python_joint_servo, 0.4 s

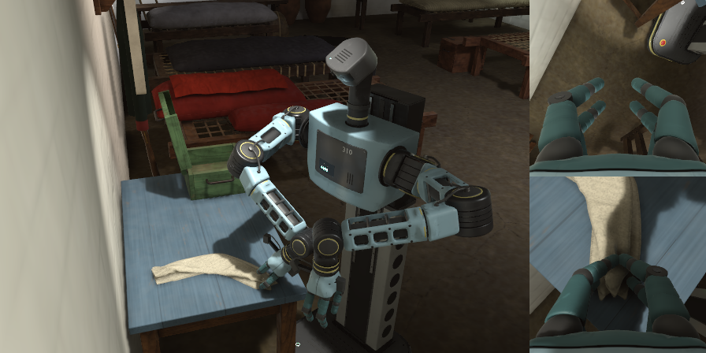R joints 89 -9 -120 87 -96 98 81, 377 -31 26, 18 -59 -79, -96 -29 0, 0, tips 18 -4 133, 19 8 133, -19 21 131, -19 -35 131. L joints 120 60 -125 109 -79 77 -120, 453 278 150, 0 0 -100, -96 -29 0, 35, tips 19 26 131, 19 -26 131, -19 -26 131, -19 26 131. Torso joints 643. Base. Camera 1121 873 1013, -56 -68 -48, -77 64 0
right.servo_j([1.547, -0.158, -2.090, 1.515, -1.681, 1.707, 1.406])
right.gripper.move(0.000)
right.move_thumb(0.018, -0.004, 0.133)
right.move_index(0.019, 0.008, 0.133)
right.move_middle(-0.019, 0.021, 0.131)
right.move_ring(-0.019, -0.035, 0.131)
left.servo_j([2.086, 1.039, -2.183, 1.897, -1.377, 1.344, -2.086])
left.gripper.move(0.035)
left.move_thumb(0.019, 0.026, 0.131)
left.move_index(0.019, -0.026, 0.131)
left.move_middle(-0.019, -0.026, 0.131)
left.move_ring(-0.019, 0.026, 0.131)
torso.move(0.643)
base.move(0.000, 0.000, 0.000)

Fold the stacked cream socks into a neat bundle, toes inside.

right.servo_j([1.546, -0.159, -2.094, 1.517, -1.686, 1.704, 1.414])
right.move_thumb(0.018, 0.021, 0.117)
right.move_index(0.019, -0.029, 0.107)
right.move_middle(-0.019, -0.015, 0.115)
right.move_ring(-0.019, 0.002, 0.120)
left.servo_j([2.087, 1.041, -2.183, 1.900, -1.378, 1.345, -2.085])
left.move_index(0.019, -0.025, 0.131)
